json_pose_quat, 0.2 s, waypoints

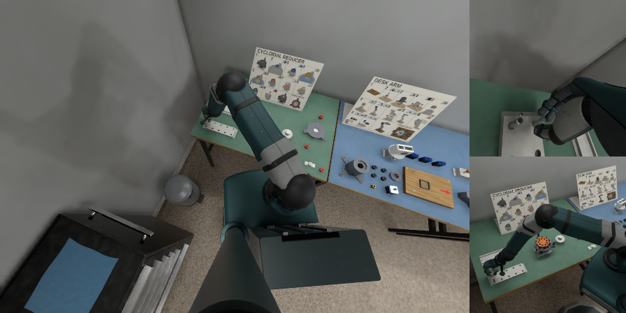R 616 303 48, 0 0 -100, 89 46 0, 14, tips 15 32 124, 24 61 126, 7 62 125. Base. Camera -4 169 926, 36 -2 -93, -7 -100 0
{"arm": {"position": [0.616, 0.303, 0.048], "rotation": [0.000, 0.521, 0.854, 0.000], "gripper": 0.014, "thumb": [0.015, 0.032, 0.124], "index": [0.024, 0.061, 0.126], "middle": [0.007, 0.062, 0.125]}, "base": [0.000, 0.000, 0.000]}

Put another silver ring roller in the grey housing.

{"arm": {"position": [0.617, 0.304, 0.048], "rotation": [0.000, 0.520, 0.854, 0.000], "gripper": 0.000, "thumb": [0.015, 0.040, 0.125], "index": [0.023, 0.050, 0.126], "middle": [0.007, 0.052, 0.126]}, "base": [0.000, 0.000, -0.001]}
